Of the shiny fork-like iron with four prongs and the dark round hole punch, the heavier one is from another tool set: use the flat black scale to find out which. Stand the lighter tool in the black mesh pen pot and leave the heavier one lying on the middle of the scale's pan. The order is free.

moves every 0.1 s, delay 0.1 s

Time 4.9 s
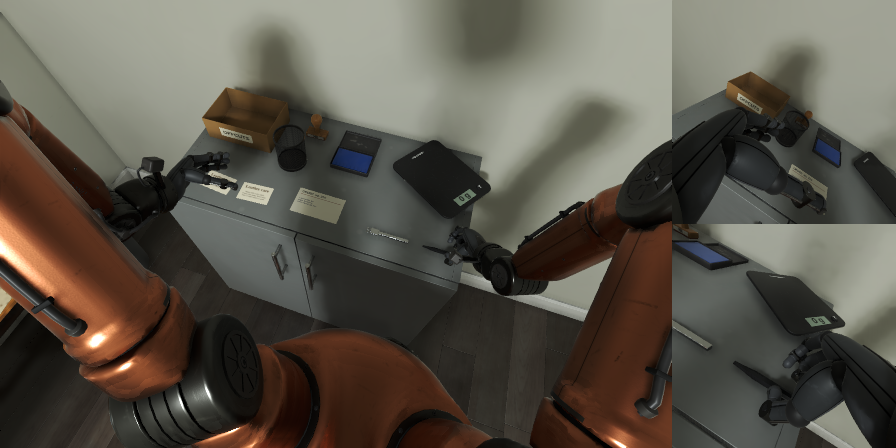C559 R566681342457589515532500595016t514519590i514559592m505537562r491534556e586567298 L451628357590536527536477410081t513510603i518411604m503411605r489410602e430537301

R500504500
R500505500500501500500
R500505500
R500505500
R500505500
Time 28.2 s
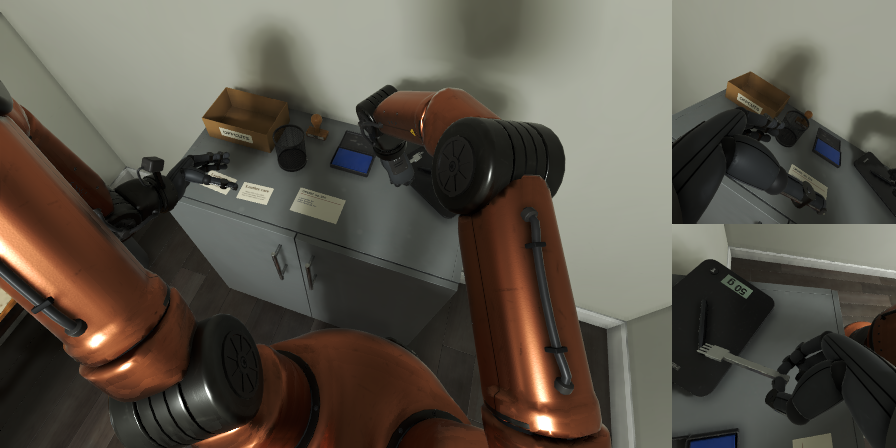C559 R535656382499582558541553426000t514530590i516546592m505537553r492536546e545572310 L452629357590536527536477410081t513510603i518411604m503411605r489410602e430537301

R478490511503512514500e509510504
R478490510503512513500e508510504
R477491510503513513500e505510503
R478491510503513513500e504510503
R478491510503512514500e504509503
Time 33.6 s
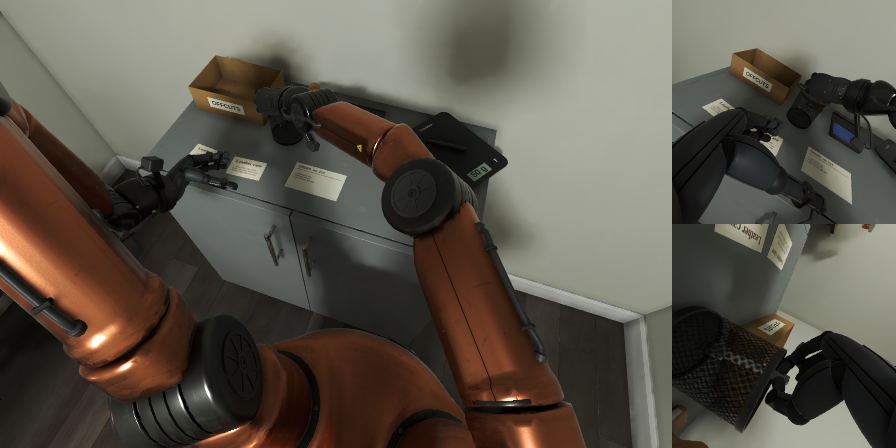C559 R467634415502550587400501503000t515530590i516546592m505537553r492536546e532592313 L451628357590536527536477410081t513510603i518411604m503411605r489410602e431537301

hold
Rt501506498i501493496
R500499500t500499500i500499500
R500498500t500498500i500502500
R500497499t500496500i500505500
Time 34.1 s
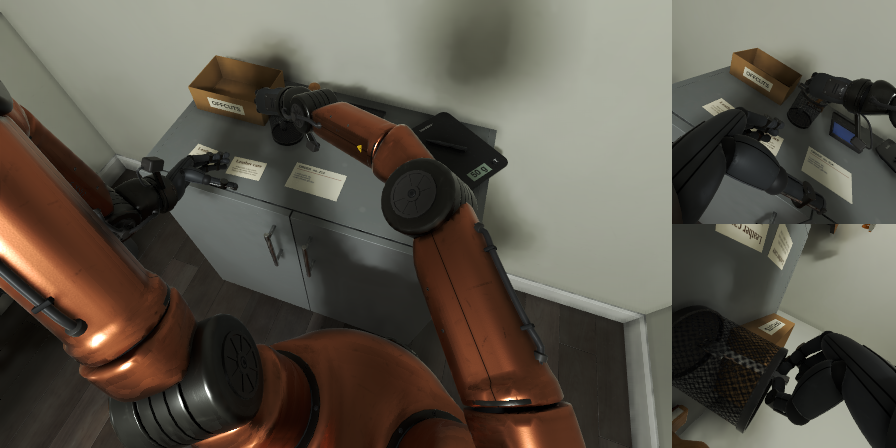C559 R467634415503550587400501503000t514529590i516546592m505537553r492536546e532592313 L451628357590536527536477410081t513510603i518411604m503411605r489410602e430537301

R501494499t500491500i499513499m500499502r500499502
R501490498t500490501m500500505r500499504
R501484496t500495500i499507499m500499506r500499504
R503477492i499502500m500499506r500499505
R507473483m500500505r500499505
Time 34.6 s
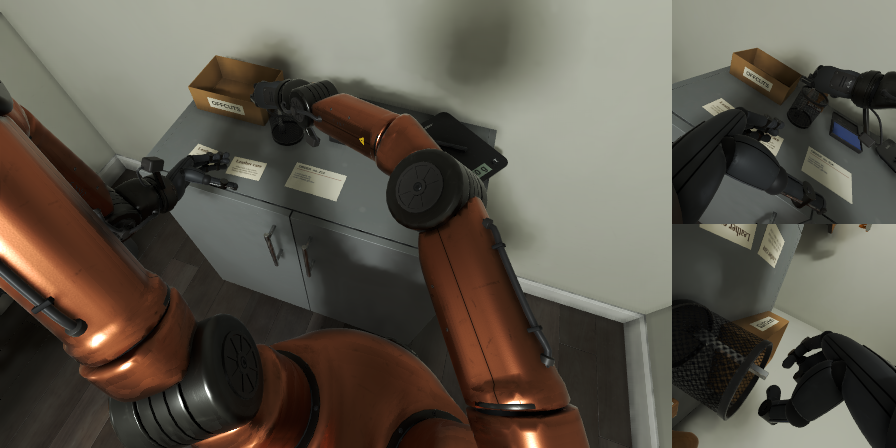C559 R468628414502550587400501502015t514520591i515558591m505537558r492535550e533588313 L451628357590536527536477410081t513510603i518411604m503411605r489410602e430537301

R511471476t500501500
R513476474r500500503
R513483476
R509489481
R506493488500501500500
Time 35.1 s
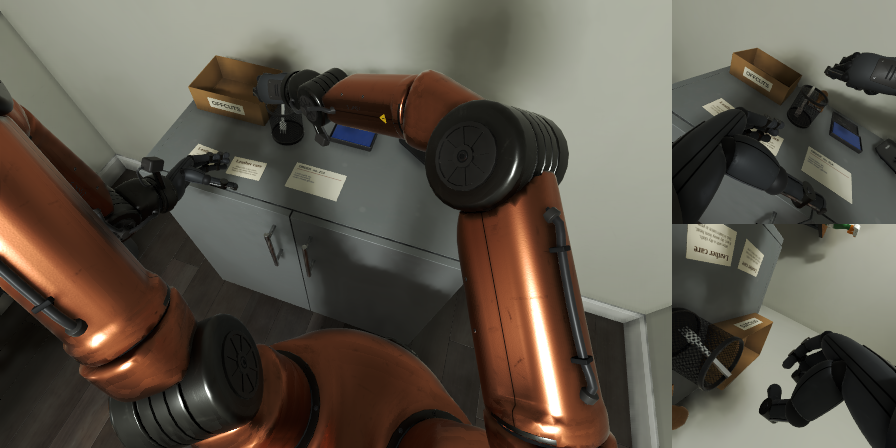C559 R474616400502550587400500502014t514521590i514558592m505537562r492534555e539560305 L451628357590536527536477410081t513510603i518411604m503411605r489410602e430537301

R502496494
R501498498 L500500500
hold
hold
hold
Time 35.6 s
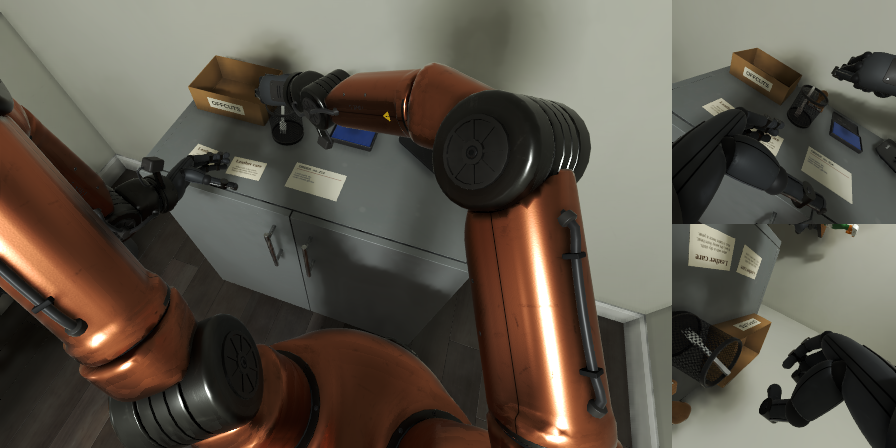C559 R475615399503550587400500503014t514521590i514558592m505537562r492534556e539558303 L451628357590536527536477410081t513510603i518411604m503411605r489410602e430537301

hold
hold
hold
hold
hold
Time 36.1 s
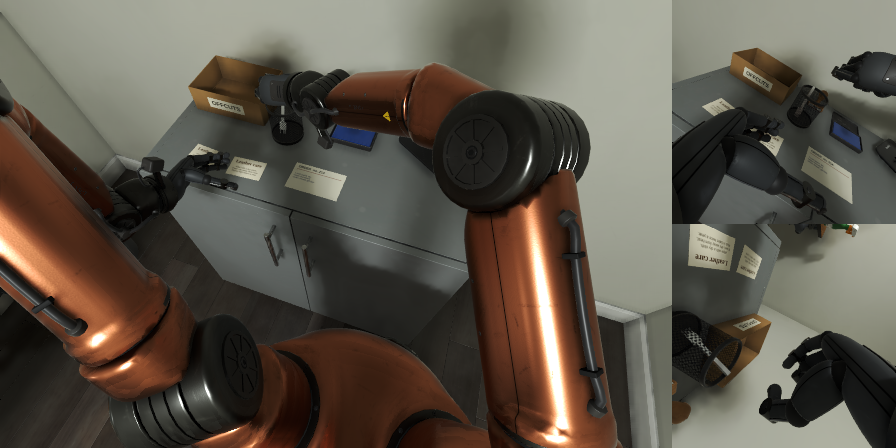C559 R475615399503550587400500503014t514521590i514558592m505537562r492534556e539558303 L451629357590536527536477410081t513510603i518411604m503411605r489410602e430537302

done
